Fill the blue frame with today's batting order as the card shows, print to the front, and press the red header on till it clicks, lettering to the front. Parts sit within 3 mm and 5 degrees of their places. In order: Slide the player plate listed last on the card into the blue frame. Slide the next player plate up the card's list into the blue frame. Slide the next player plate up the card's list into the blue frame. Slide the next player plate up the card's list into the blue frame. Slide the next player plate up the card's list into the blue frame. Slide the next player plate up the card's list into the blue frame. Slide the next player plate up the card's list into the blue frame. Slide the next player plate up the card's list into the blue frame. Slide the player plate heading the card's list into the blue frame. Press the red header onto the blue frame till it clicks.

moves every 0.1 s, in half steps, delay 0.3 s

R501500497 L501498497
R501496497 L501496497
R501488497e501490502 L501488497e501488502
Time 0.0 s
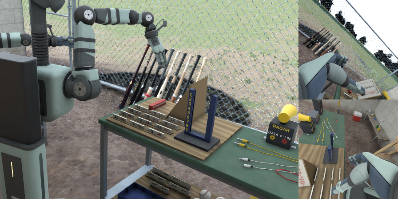C521 R524588614523588542532534412081t513490603i518589604m503590605r489590602e439539580 L407587688597498478478488403081t513510603i518411604m503411605r489410602e292587644

R501476497e501476502 L501476497e501476502
R500466496e503464501 L500464496e501464502
R500458496e503460501 L500456496e500458500
R501448497e501458502 L500446496e502452499
R501448497e502458504 L501446497e503452501
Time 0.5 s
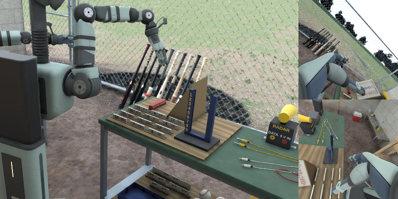C521 R524585614523588542532534412081t513490603i518589604m503590605r489590602e439537581 L407584688597498478478488403081t513510603i518411604m503411605r489410602e292585644

R501454497e501458502 L501452497e503456501
R501458497e501458502 L501458497e501458502
R501456497e501458502 L501456497e501456502
R501456497e501458502 L501454497e501456502
R501458497e503458501 L501456497e501458502
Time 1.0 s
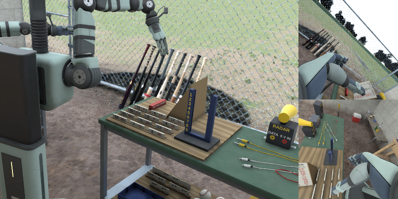C521 R524572614523588542532534412081t513490603i518589604m503590605r489590602e439526581 L407571688597498478478488403081t513510603i518411604m503411605r489410602e292574644

R501458497e503458501 L499456498e501456502
R501460497e501458502 L499458498e500456500
R500458496e501458502 L500458496e501458502
R500458496e501458502 L500456496e501456502
R501458497e501458502 L501456497e501456502
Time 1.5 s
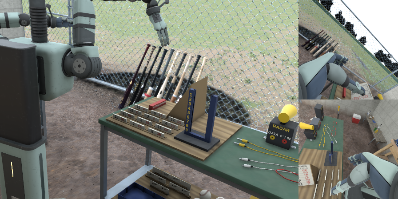C521 R524561614523588542532534412081t513490603i518589604m503590605r489590602e439515581 L407560688597498478478488403081t513510603i518411604m503411605r489410602e292562644

R501456497e501458502 L501454497e503456501
R501458497e503458501 L501458497e501458502
R501458497e503458501 L501458497e501458502
R500458496e501458502 L500458496e501458502
R500458496e501458502 L500456496e501456502
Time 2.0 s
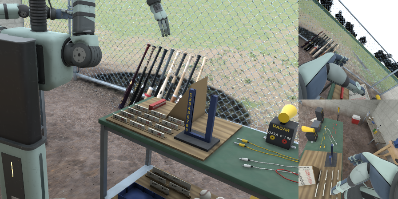C521 R524550614523588542532534412081t513490603i518589604m503590605r489590602e439504581 L407548688597498478478488403081t513510603i518411604m503411605r489410602e292551644

R500464496e503458501 L500462496e501458502
R501474497e503462501 L501472497e502466504
R501486497e503478501 L501486497e502480504
hold
hold
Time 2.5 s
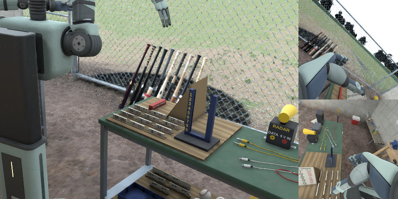C521 R524540614523588542532534412081t513490603i518589604m503590605r489590602e439493580 L407538688597498478478488403081t513510603i518411604m503411605r489410602e292540644

hold
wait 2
B500499496
R501498497 B501498490
B502496482
B503495474
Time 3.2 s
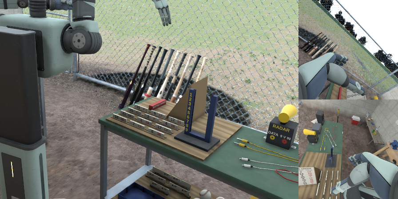C521 R524539614523588542532534412081t513490603i518589604m503590605r489590602e439490580 L407538688597498478478488403081t513510603i518411604m503411605r489410602e292538644

B504493467
B504492460
B505490453
B505489447
B506488441
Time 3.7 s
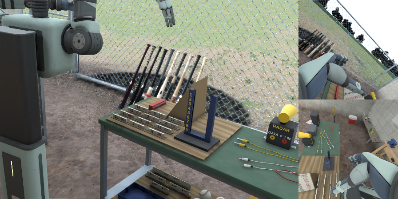C521 R530538604526588540525534409081t513490603i518589604m503590605r489590602e443490577 L419538687596498471471488405081t513510603i518411604m503411605r489410602e300538651

B506487436
B507486430
B507485426
B507484422
B508483419
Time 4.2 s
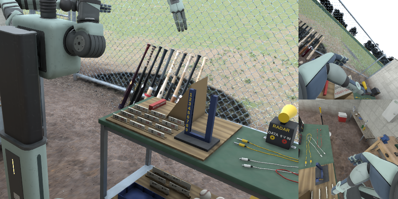C521 R542538575533588534507534406081t513490603i518589604m503590605r489590602e451490566 L449538678588498452452488413081t513510603i518411604m503411605r489410602e326538667

B508482417
B508482414
B508482413
B508482413
B508482413
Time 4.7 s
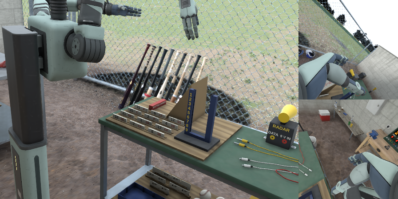C521 R549538531542588524480534408081t513490603i518589604m503590605r489590602e459490548 L489538656571498429430488430081t513510603i518411604m503411605r489410602e367538680

B508482413
B508482415
B508483418
B508484420
B507484423
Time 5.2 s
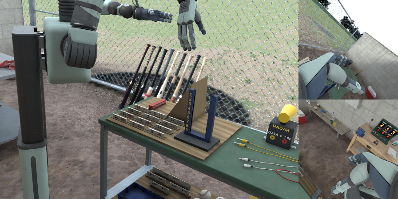C521 R541538482547588509452534419081t513490603i518589604m503590605r489590602e461490526 L524538620545498411411488455081t513510603i518411604m503411605r489410602e416538680

B507485427
B507486432
B506487437
B506488442
B505490450
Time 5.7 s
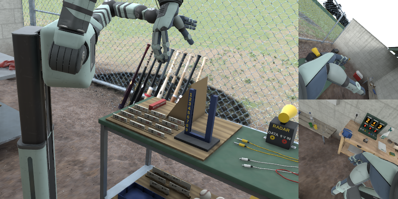C521 R522539441548588496431534436081t513490603i518589604m503590605r489590602e457490507 L544538578518498402402488482081t513510603i518411604m503411605r489410602e457538667

B505491456
B504492462
B503494469
B502495476
B502497484
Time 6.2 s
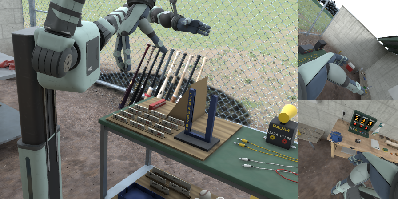C521 R501539417546588486420534451081t513490603i518589604m503590605r489590602e451490494 L551538547498498400401488502081t513510603i518411604m503411605r489410602e484538651

B501498492
hold
hold
hold
hold
